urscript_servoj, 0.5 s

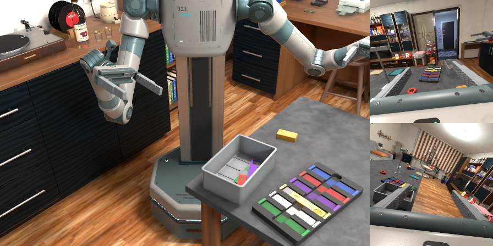R joints 24 11 10 131 -117 78 -35, 611 -146 294, 68 73 -7, 72 -63 29, 128. L joints -22 38 69 110 120 -78 133, 383 577 264, 83 -55 -7, -55 -84 3, 128. Torso joints 674. Camera 1592 73 837, -83 -8 -55, -7 100 -4
servoj([0.4147, 0.1956, 0.1739, 2.2906, -2.0347, 1.3580, -0.6061]) # right
rq_move(0) # right
servoj([-0.3796, 0.6696, 1.2050, 1.9154, 2.0981, -1.3669, 2.3170]) # left
rq_move(0) # left
set_torso([0.674])

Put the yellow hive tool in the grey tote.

servoj([0.3954, 0.1910, 0.1742, 2.2837, -2.0325, 1.3445, -0.6292]) # right
servoj([-0.3776, 0.6565, 1.1966, 1.9110, 2.0935, -1.3707, 2.3003]) # left
set_torso([0.623])
